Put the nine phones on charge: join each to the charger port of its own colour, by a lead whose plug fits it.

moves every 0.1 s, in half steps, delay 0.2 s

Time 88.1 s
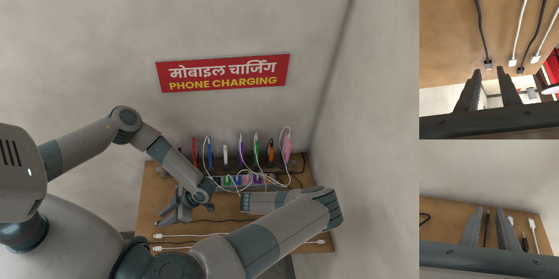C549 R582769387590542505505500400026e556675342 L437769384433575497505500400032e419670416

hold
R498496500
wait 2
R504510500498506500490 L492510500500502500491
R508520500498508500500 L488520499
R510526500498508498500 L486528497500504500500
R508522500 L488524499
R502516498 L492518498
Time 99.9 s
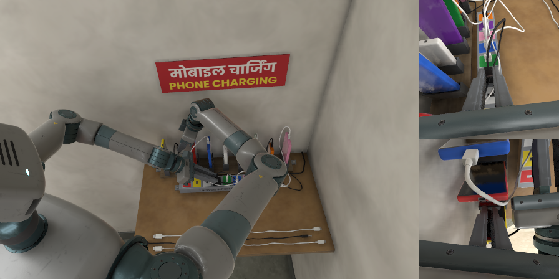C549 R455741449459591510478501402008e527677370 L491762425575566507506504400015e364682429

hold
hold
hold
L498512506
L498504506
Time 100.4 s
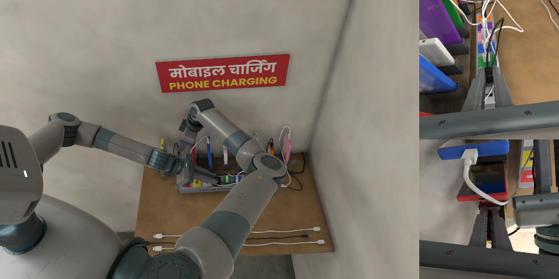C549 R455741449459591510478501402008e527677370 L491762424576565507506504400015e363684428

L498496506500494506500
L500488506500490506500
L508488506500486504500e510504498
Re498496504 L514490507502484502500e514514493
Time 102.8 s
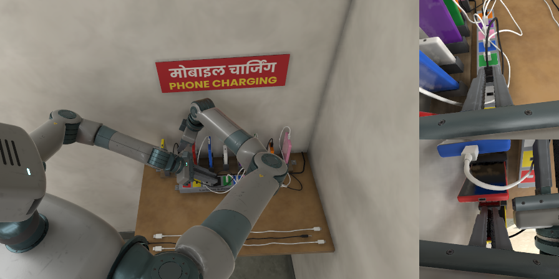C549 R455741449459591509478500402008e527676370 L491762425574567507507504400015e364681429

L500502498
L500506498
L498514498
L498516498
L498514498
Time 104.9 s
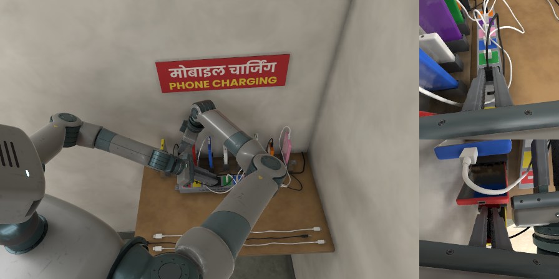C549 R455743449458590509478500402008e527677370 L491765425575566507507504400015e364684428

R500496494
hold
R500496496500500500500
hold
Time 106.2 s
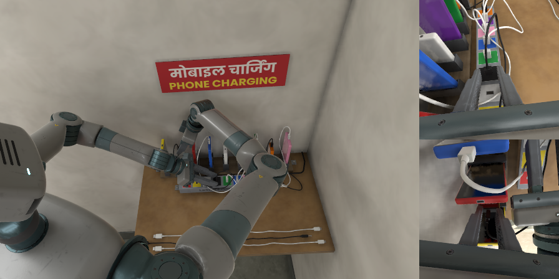C549 R455743449459591509478500402026e527677370 L490765425574567508507504400032e364683428

R511476480 L486468495e493474512
R522460459500500492500 L472442489500500508500e493438526
R533450435501498480500 L459424480499500520500e500404536
R548450416500496466500 L447420474499500532500e520370543
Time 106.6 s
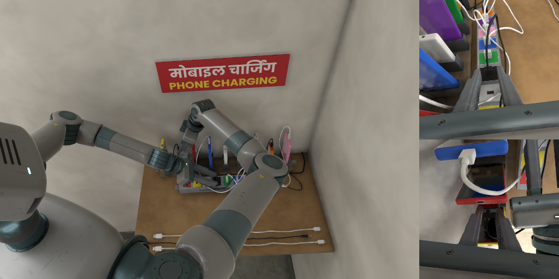C549 R456741447459591509478500402026e530675368 L489762425574567508507504400032e362680430

R561464401500496458500 L437426471498498542500
R575484391498494452500 L427438467496500548500
R589502386496494450500e547452478 L422448464494500552500
R599518380496494448500 L418456458490502552500
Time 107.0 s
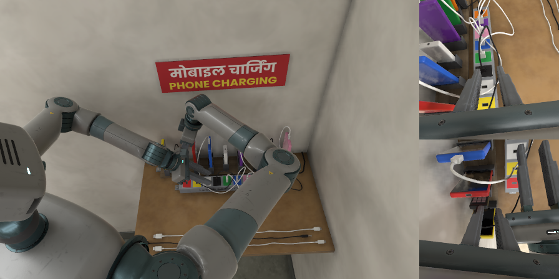C549 R462731438476596510480505402021e537665367 L483752417562578510508507401032e367664435

R610530375496492448500 L412466458488504553500e558366511
R617516397500492448500 L411484424486504553500
R623520401496494450500 L412490418490502552500
R626522410494494452500 L416500412492500552500
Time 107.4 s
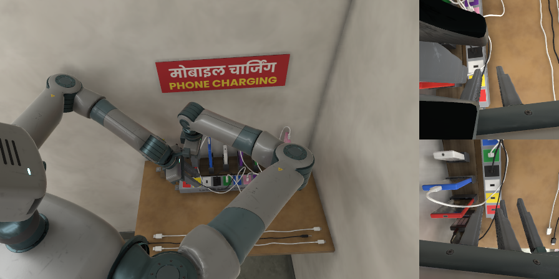C549 R478733420503600509484509402026e545659362 L470745410538592509506507400032e377645437

R630526416494496452500 L418506412494500550500
R632530422494496454500 L420512412494500548500e579488482
R632532424494496456500 L422518416496500544500e577496479
R629536428494496458500 L426520419496500542500
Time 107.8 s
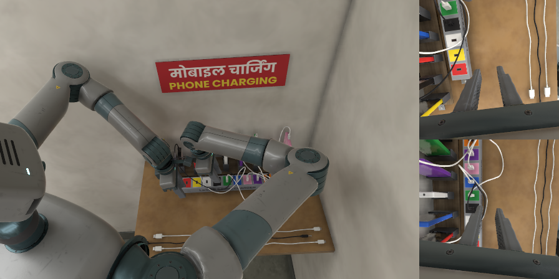C549 R499737406529595507490511401026e551658357 L457745397511599505505505400032e389639435

R629538430494496458500 L427524421496500542500
R627542432494496460500e526510463 L431528425496500542500
R627544434494498460500 L433530429496500542500
R625546436494498460500 L437534433496500540500
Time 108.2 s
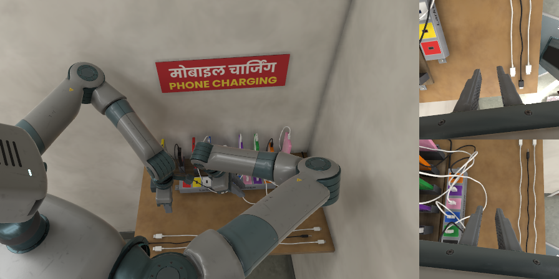C549 R521743394551586506495510401026e557659350 L445749384488599503504503400032e401641431

R623548435494498460500 L439538435496500540500
R621552437494498460500 L443540441498500540500
R619554437494498460500 L444544445498500540500
R613560437492498460500e499544480 L450548454496500540500
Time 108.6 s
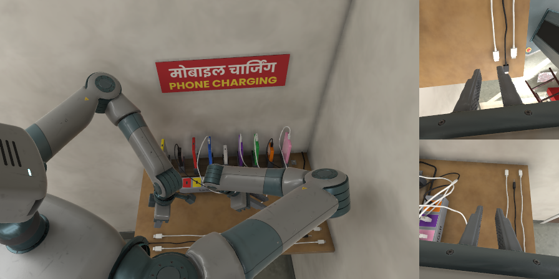C549 R542751384569573504498507400026e560663343 L435755373465594501504502400032e412649426

R607562437492498460500e493548486 L458552462496500540500e538586460
R593558442492498462500 L465550472496500536500e520598463
R576552451494500466500 L473546479497500532500e506602466
R554540462495500474500 L481536487499500524500e495586474
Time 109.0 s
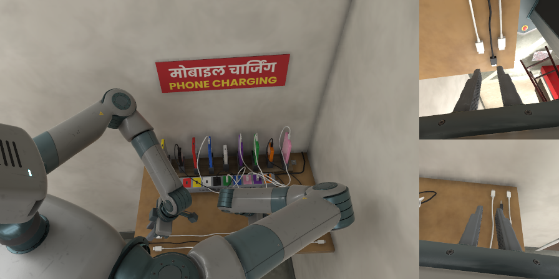C549 R561761374583555502500503400026e560670340 L428763366445583499503501400032e419662419

R533528475497500482500 L486524493499500518500e493564480
R517514485 L492512498e495538488
L496506498
hold
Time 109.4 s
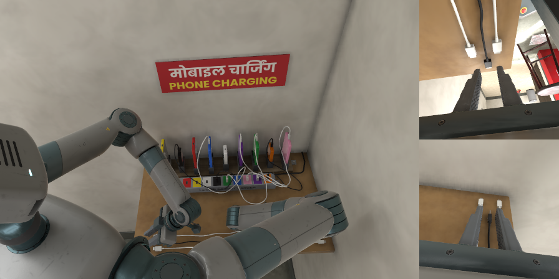C549 R570768368590543500500500400026e558677339 L425769364434575498503500400032e418674415

hold
hold
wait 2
R496496500 L496498500
L494500502
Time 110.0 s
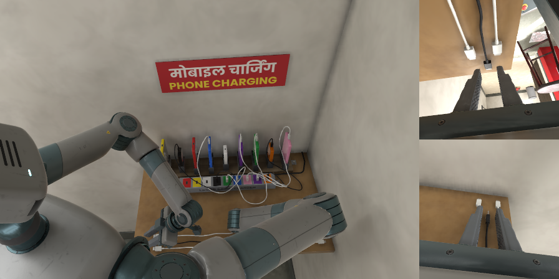C549 R571769368591542500500500400026e558677339 L425769364433574498503500400032e418675415

R494498500
R496498500
hold
L498498498
hold
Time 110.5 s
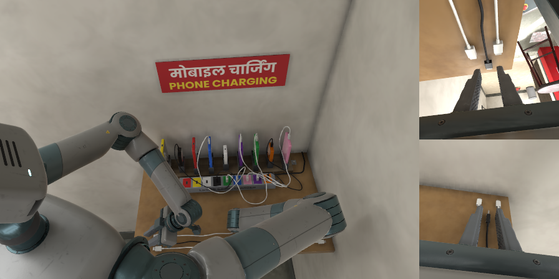C549 R570769368591542500500500400026e558677339 L424769364433574498503500400032e418675415

R498498498500500500490 L498500498500500500491
R502508498 L494510500
R506518496 L488520499
R506524496 L488526499
R504522498 L490524500
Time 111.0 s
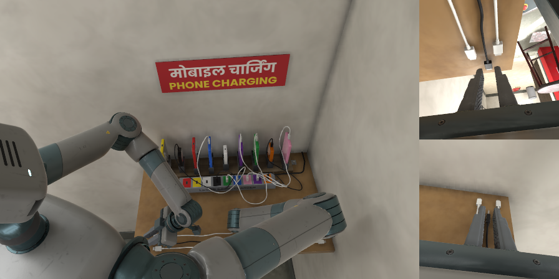C549 R571770368591542500500500400016e558678339 L424771364433574498503500400023e417676415

R500516500502500500500 L494518498
L496510498
R498504498 L496504498
hold
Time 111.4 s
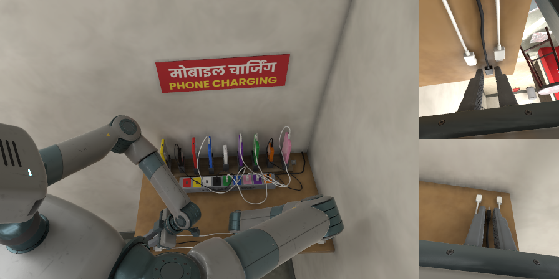C549 R572773368591542500500500400016e557680339 L423774364433574498503500400023e417679414

hold
R498498498500500500484 L498500500500502500477
hold
L498500500
hold
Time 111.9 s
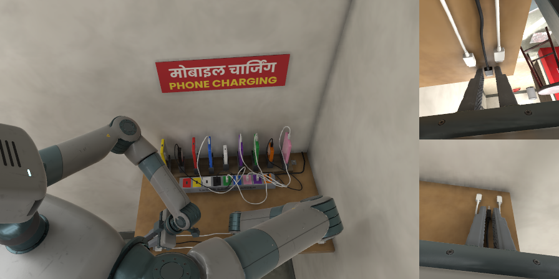C549 R572774368591542500500500400008e557680339 L423774364433574498503500400015e417679414

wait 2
R496488502500500496500 L500490500500500502500
R494474506500500494500 L504476500500500504500
R485446519502500500500 L518454501500500498500
R472422533506500510500 L534436504501500488500
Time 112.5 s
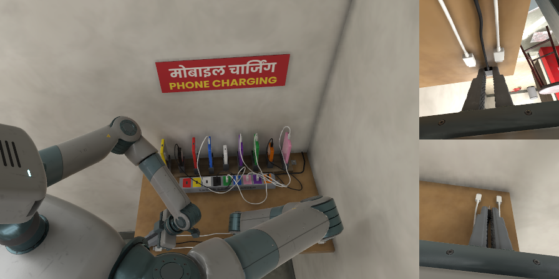C549 R572773368591542500500500400008e556680339 L423774364432574499502500400015e417678414

R460408550509502524500 L552430506503500474500
R447404564512502535500e534410500 L565432513504500464500
R439408575514502539500e528414501 L575440519504500460500e491424532
R430414579516502539500e520424505 L583446528504500458500
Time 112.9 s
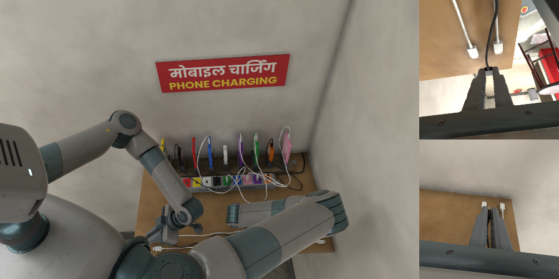C549 R567762374588548502500504400008e561669339 L429764365438579499502501400015e417669418

R424420583516502539500e512434509 L587452534504500460500
R420426584516504539500 L586458540504500460500
R416430588514504541500 L586462546504500458500
R410436588514504543500 L586468554504500456500
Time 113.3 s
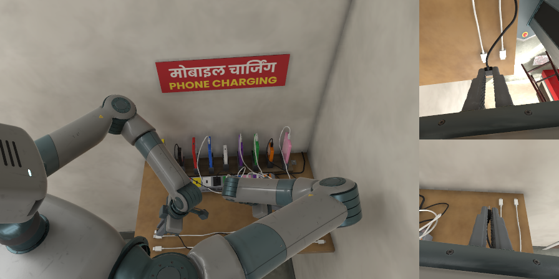C549 R556748387575566505497512401008e564657340 L443756369458591501502503400015e415658422

R406442590514506543500 L583472560504500454500
R406448590514506545500 L581476568504500454500
R406454588514508545500e487476525 L575482571506500454500
R408460586514508545500 L569486575506500454500
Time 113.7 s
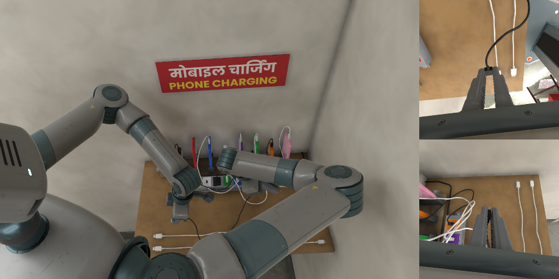C549 R542738401558581509490518402008e562652344 L457751378480598503503504400015e409653427

R410468584512508545500 L563492577504500454500
R414474582510508546500 L557496579504500454500e419510528
R418482578510508546500 L549502578504500454500e413518526
R422488577510508546500 L543506578504500454500e411526522
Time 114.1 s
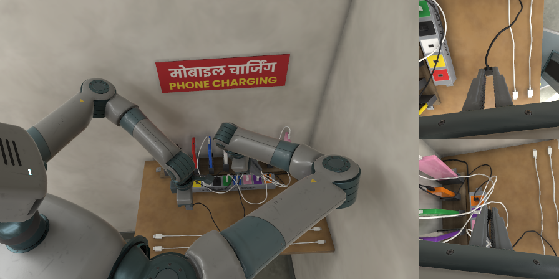C549 R528732415536592513481521404008e560649348 L469749391506600506504505400015e397653431

R427496573508510546500 L533510576504500454500e403538518
R433500571508510546500 L529514573504500454500e401550512
R439506569506510546500 L523516571504500452500e396560505
R447510568506510546500 L517520567502500452500e396564499
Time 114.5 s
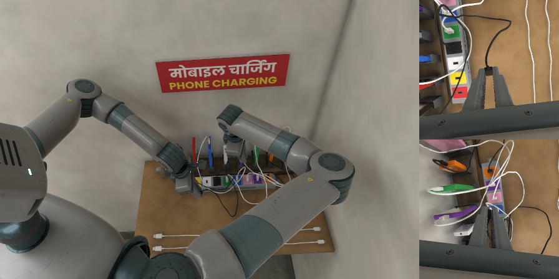C549 R515730428512598515470518406008e558652350 L476750404530595508506506400015e383657435

R455514562504510546500 L511522563502500452500e394574491
R463516560504510546500 L507524558502500454500
R470518553502508544500 L504524550504500456500
R476518545502508540500 L502524542504500460500
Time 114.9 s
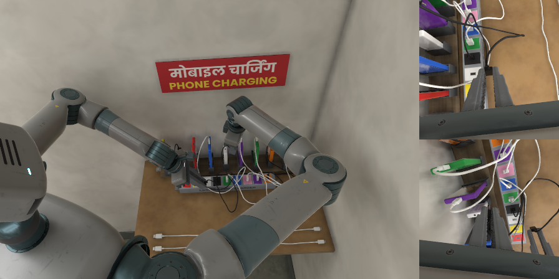C549 R507732439487598517461511408008e555659352 L480754415554584509507506400015e366668434

R484518537501506532500 L501522532504500466500
R489516528501506524500 L499520524501500474500
R493514520 L497516516
R495510514 L497510512500500492500
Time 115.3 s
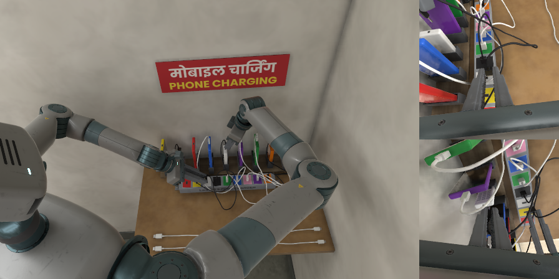C549 R503736447466592518456502410008e552665353 L480758422570570510508506401015e354680429

L498506506
R498502502500500500500
hold
hold
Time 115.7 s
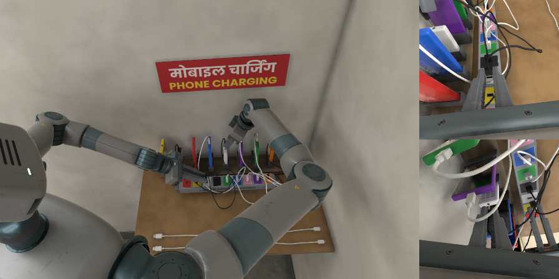C549 R502737449463591519455500411008e550667354 L480760424574567510509505401015e352683428

hold
hold
hold
R500498496 L502496496
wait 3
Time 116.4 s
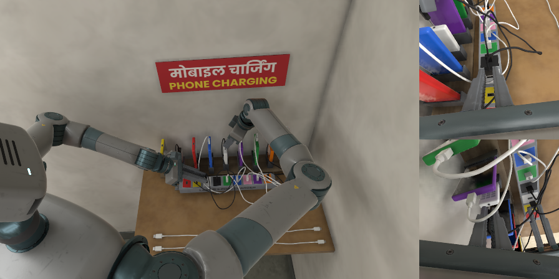C549 R503738449463591519455500411008e550667354 L480760424574567510509505401015e352683428

hold
R498502500 L498504500498502500500
R498506502500498502500 L498510502498504500500
R498510502 L498514502
R498512500 L498514500
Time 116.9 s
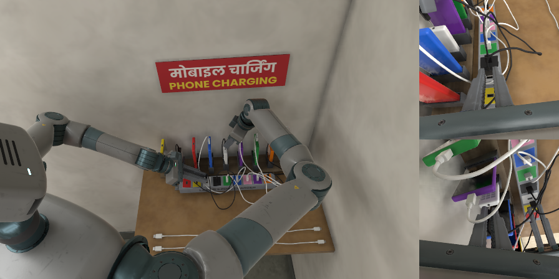C549 R503738450462591519455500411008e550667354 L480760424574567509508504400015e352682428

R500514498 L498516500
R500516498 L498518498
R500514496 L496516498
hold
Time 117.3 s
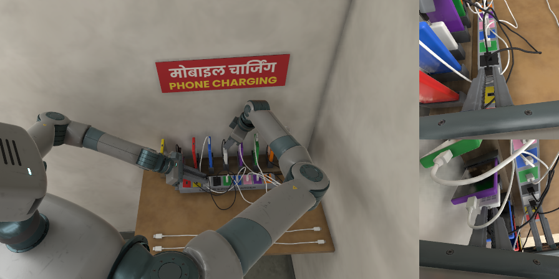C549 R503740450461590519456500410008e549669355 L480762425574566508507504400015e353683428

hold
L496514498498500504500
R500506498 L496512498
hold
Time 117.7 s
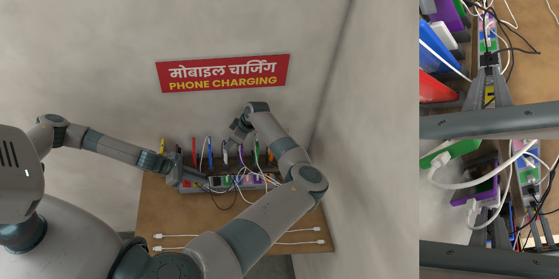C549 R503741450461590519456500410008e549670355 L480763425575565508507505400015e352684427

hold
R500514498 L496518498
R500522496 L496524498
R500530496 L496530498
R500536496 L496534498
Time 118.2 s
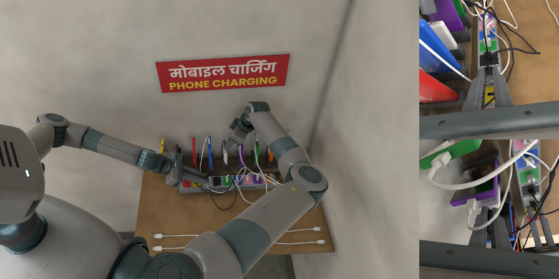C549 R503741450461590519456500410008e549670355 L480763425575565508507504400015e352684427

R500536496 L496530498
hold
hold
hold
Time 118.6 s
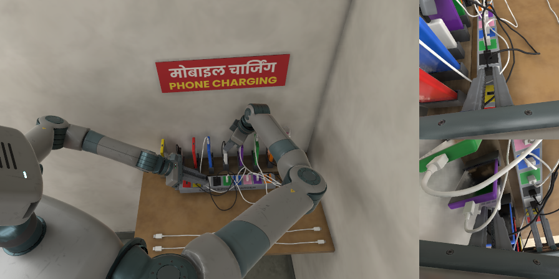C549 R502743450461590520456501410008e548671355 L480764425576565508507505400015e352685427

hold
R500514496e496496508 L496514498
R500504496 L496504496
R500498496 L498498496
R500496496 L498494496
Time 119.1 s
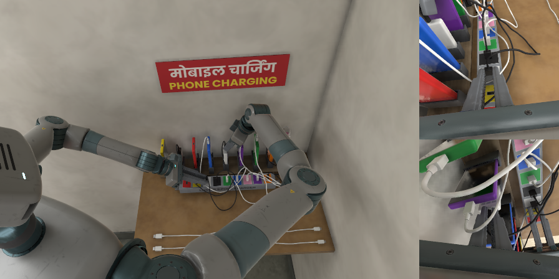C549 R502743450461590520456501410008e549670355 L480764425576565508507504400015e353685427

hold
hold
hold
R498496496
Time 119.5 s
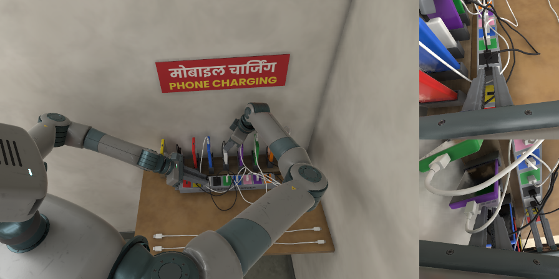C549 R503743450461590519456500410008e549670355 L480764425574567508507504400015e353684428

hold
L496496498
R498498496 L496498498
R498500496500500498520 L498500498500500500517
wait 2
